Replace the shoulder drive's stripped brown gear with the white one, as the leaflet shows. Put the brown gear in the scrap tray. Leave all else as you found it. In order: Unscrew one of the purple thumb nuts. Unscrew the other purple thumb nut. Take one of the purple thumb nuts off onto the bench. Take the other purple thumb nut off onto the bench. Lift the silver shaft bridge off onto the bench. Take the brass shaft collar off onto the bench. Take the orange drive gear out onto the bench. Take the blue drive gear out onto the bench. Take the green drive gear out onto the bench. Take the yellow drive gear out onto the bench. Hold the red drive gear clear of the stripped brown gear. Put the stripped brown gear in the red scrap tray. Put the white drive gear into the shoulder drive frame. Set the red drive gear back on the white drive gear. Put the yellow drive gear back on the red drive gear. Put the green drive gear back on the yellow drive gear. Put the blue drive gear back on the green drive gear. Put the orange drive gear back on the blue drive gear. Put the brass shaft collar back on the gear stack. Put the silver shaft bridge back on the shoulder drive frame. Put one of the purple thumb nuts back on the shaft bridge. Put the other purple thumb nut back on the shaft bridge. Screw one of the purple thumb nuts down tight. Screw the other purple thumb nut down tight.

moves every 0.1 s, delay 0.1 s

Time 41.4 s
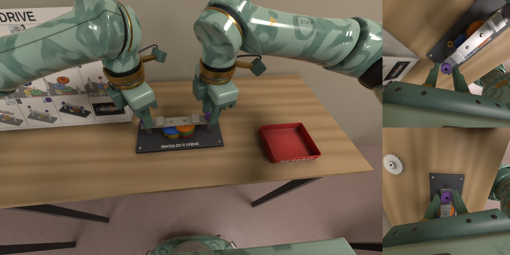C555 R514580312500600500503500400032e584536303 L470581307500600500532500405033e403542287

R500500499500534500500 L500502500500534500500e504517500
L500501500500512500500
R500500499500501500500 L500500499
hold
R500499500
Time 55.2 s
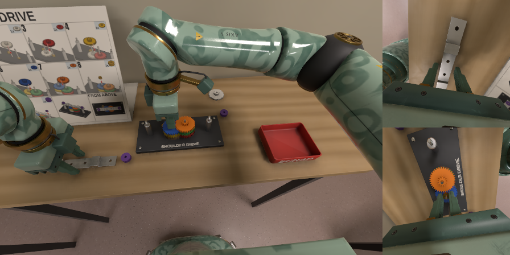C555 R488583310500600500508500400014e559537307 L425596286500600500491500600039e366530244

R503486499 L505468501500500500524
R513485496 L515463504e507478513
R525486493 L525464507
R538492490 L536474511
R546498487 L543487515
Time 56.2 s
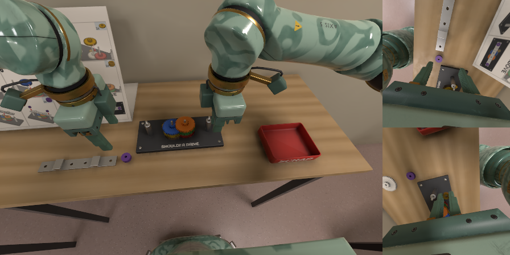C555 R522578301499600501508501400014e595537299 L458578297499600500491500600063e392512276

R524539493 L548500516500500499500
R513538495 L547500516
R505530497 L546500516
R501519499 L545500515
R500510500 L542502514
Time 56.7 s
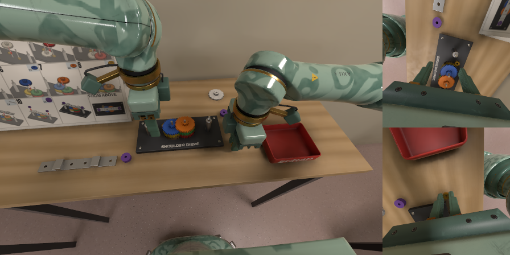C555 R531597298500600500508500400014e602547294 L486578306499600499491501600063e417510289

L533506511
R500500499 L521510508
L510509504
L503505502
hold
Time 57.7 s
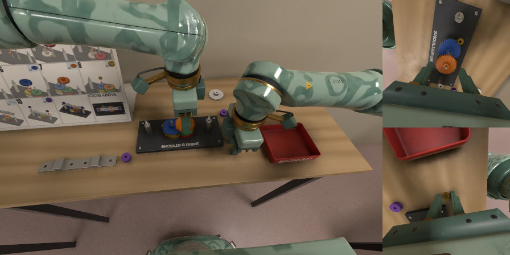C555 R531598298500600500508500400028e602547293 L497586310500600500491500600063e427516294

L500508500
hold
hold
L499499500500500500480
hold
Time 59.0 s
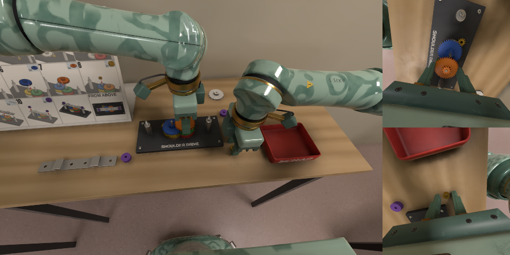C555 R531597298500600500508500400028e602546294 L496585310500600500491500600052e427515293

R498477500 L493482491
R494468501500500500535 L485485482
R484462504 L478491473
R474464507 L473497467
R463475510 L470500465
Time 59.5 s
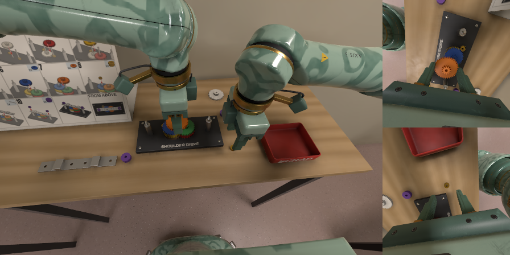C555 R524580300500600500508500400063e595537299 L487578299500600501491499600052e416509289

R455488512 L470502465
R451496513 L472510467
R451499513 L475520470
R452501513 L481531478
R456502512 L488537486
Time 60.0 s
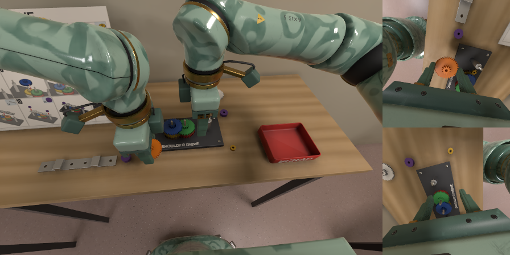C555 R499576307500600499508499400063e569534306 L473586284500600500491500600052e403512284

R466507509 L494535492
R478511505 L497527496
R489509503 L499517498
R496505501 L500509499
L500504499
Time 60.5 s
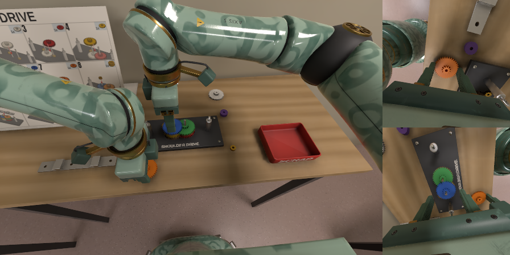C555 R488580310500600500508500400063e559535307 L471599281500600500491500600052e403522286

hold
hold
hold
R501512500 L500500500501500500511
R501523500 L500499500
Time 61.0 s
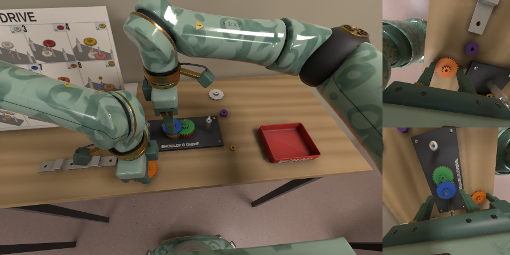C555 R488582311500600500508500400063e559537307 L471599282500600500491500600058e402522286

R500519499
R500509499 L500498499
R500503499
hold
hold
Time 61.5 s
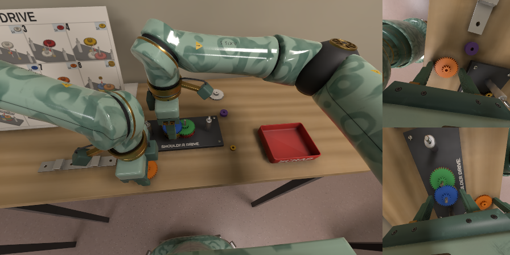C555 R488588310500600500508500400063e559540306 L471599281500600501491500600063e402521286

R500500500500500500480
hold
R500499499
hold
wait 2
R500494500
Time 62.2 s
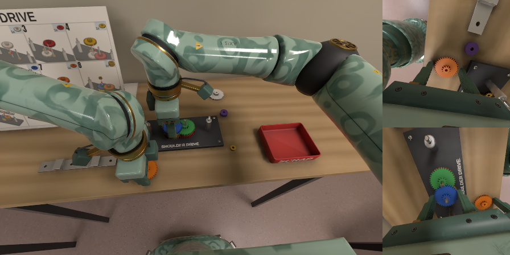C555 R488588310500600500508500400052e559540306 L471599281500600500491500600063e402521286

R500487500
R500481500
R501478499 L501499500
R508479493 L501494500
R518484485 L500486499
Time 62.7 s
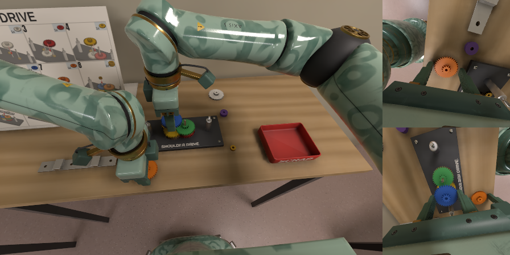C555 R489579309500600500508500400052e561534307 L472598281500600500491500600063e403521286

R527491478 L501477500
R533497473 L503471502
R536499471 L508466508
R536502471 L514465515
R534510473 L521473523
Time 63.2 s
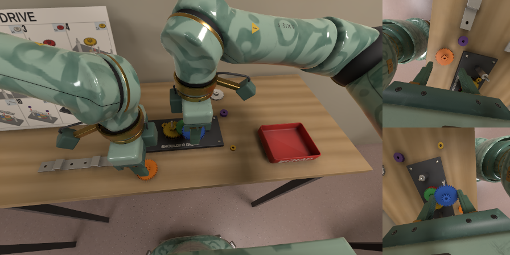C555 R508577294499600501508501400052e576536305 L476581287500600501491499600063e404509284

R531519476 L526484529
R524530481 L528493533
R515538487 L529498533500500500500
R507535493 L528500532
R503527496 L526502530
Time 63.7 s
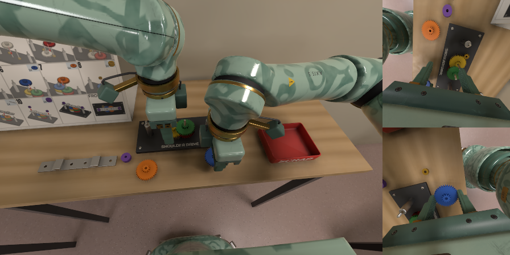C555 R517594287500600500508500400052e587547301 L491578304500600499491501600063e420509290

R501517498 L520506523
R500509499 L513510515
R500504499 L506509507
L502505502
L500502500
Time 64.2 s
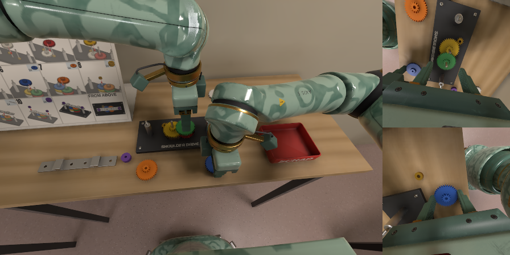C555 R518598286500600500508500400052e587550300 L497581310500600500491500600063e427513293

R500499500
hold
hold
R500498499500500500511 L500508500
R500497499 L499517500
R500498500 L499520500
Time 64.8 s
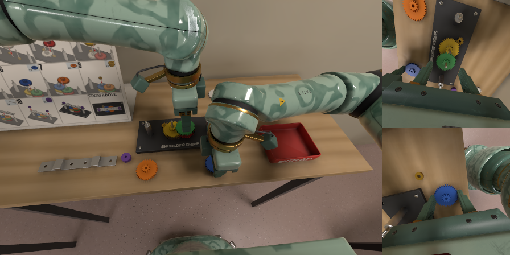C555 R518598286500600500508500400063e587550300 L496584310500600500491500600063e427515294

L500517499
L501511499
L500506499
hold
hold
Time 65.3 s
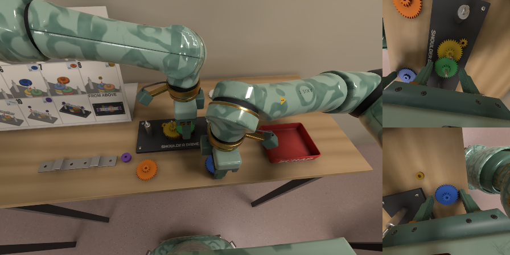C555 R518598287500600500508500400063e587550300 L496591310500600500491500600063e427519294

L500500500
L500500500500500500480
hold
hold
hold
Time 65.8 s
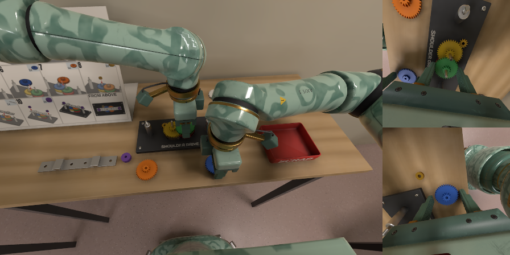C555 R518598287500600500508500400063e587550300 L496591310500600500491500600052e427519294

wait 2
L500492500
R500498499 L500484500
R500493499 L500477499
R500487500 L498473499
R499478501 L487476498
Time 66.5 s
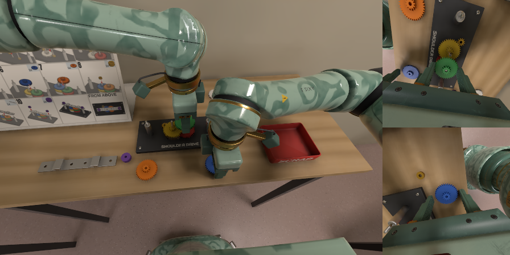C555 R517593287500600500508500400063e587548301 L495581310500600501491499600052e426513293

R496470503 L474483497
R490466507 L461491495
R484466512 L452497494
R475474519 L448499494
R469484524 L448501493
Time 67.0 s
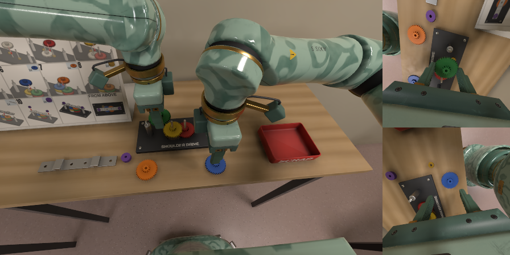C555 R510578292500600500508500400063e580537304 L475578308501600501491499600052e406511285

R466493527 L450508493
R465498528 L454516494
R466501527 L464529496
R469503525 L475539497
R476507519 L487538498
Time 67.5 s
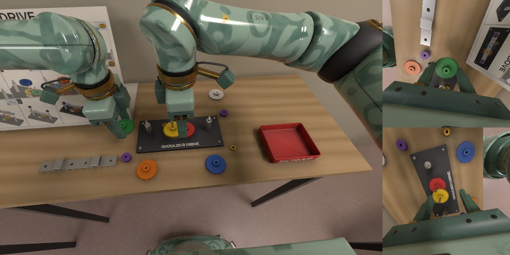C555 R492576307500600499508499400063e563533307 L453590305500600500491500600052e388522276

R484511512 L495530499
R493509506 L499519500
R498505502 L500510500
hold
hold
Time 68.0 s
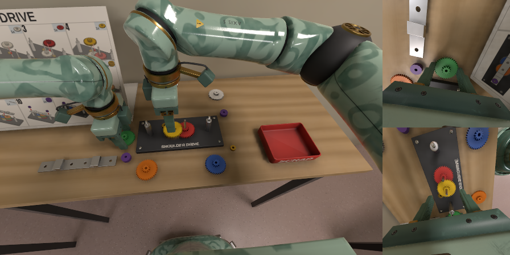C555 R488580311500600500508500400063e559535307 L452600305500600500491500600052e387528276

L500500499
hold
R500501499 L500500499500500500511
R500510499 L500499499
R500519499 L501497500
R500522499
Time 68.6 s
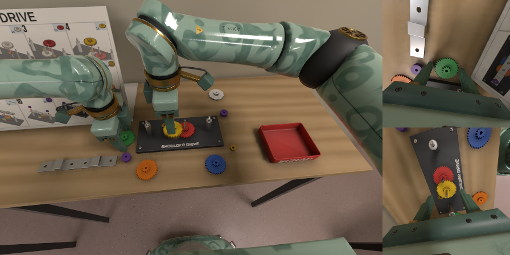C555 R488585311500600500508500400063e559538307 L452599305500600500491500600063e387527276

R501520499
R500514499
R500508499
hold
hold
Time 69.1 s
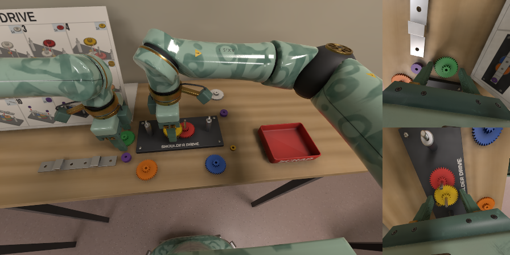C555 R488592310500600500508500400063e559542306 L452599305500600500491500600063e387527276

R500499500501500500480
hold
hold
hold
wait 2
R500495500
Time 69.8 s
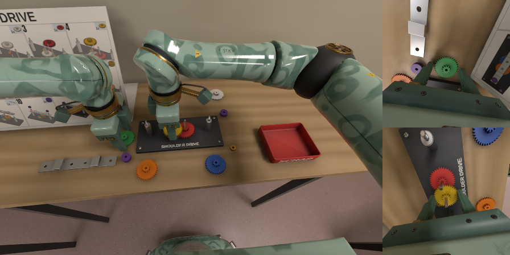C555 R488591310500600500508500400052e559542306 L452599305500600500491500600063e387527276

R500489500 L500499499
R500483500 L500493499
R500480500500500500500 L500486500
R500478500 L502476500
R502478500 L505467500
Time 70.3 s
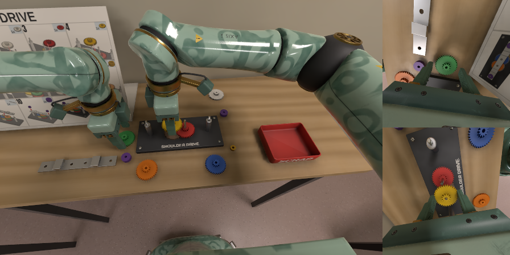C555 R488582310500600500508500400052e559537307 L452591305500600500491500600063e387524275

R513480501 L516463501
R527484503e525494500 L528464503
R540491504 L540474504
R548498504 L547487504
R552500504 L551495505
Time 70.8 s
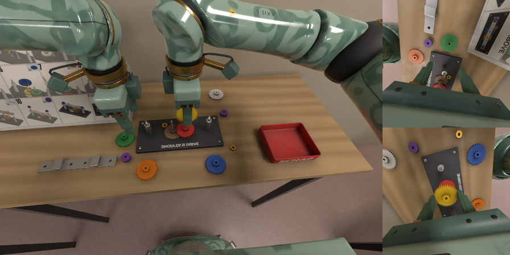C555 R507576312499600501508501400052e575533305 L471578307500600500491500600063e401512283

R552501503 L551499505
R551506503 L549501505
R547514504 L545502504
R536528503 L535506503
R524539501 L524510502
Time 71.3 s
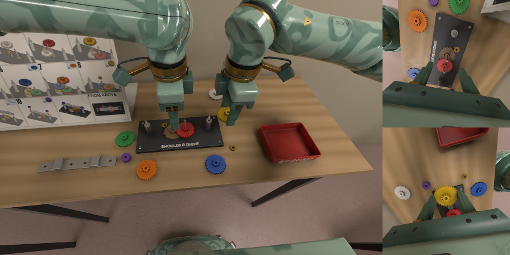C555 R529583314499600500508500400052e598537297 L493579309499600500491500600063e424511292

R513538500 L511509502
R505530499 L503505501
R501519499
R500510499
hold
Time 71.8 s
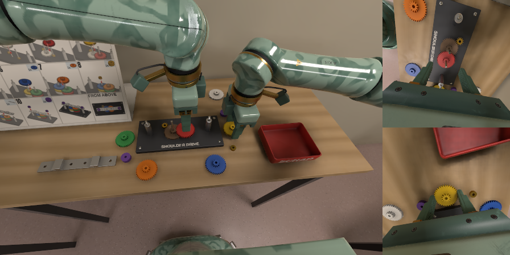C555 R533598314500600500508500400052e602545294 L496581310500600500491500600063e427513293

hold
R500499500500500500511 L500512499
R500497500 L500523499
L500527500
L500524500
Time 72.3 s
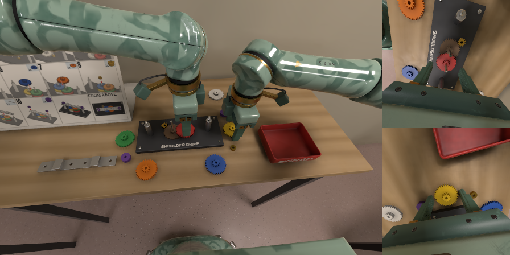C555 R533597314500600500508500400063e602545294 L496590310500600500491500600063e427518294

L500516499
L499508499
L499503500
hold
hold
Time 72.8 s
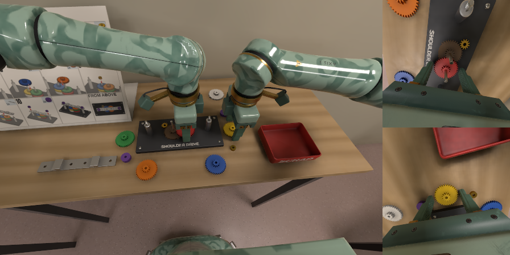C555 R533597314500600500508500400063e602545294 L496595310500600500491500600063e427522295

L500499499500500500480
hold
hold
hold
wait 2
L500494500
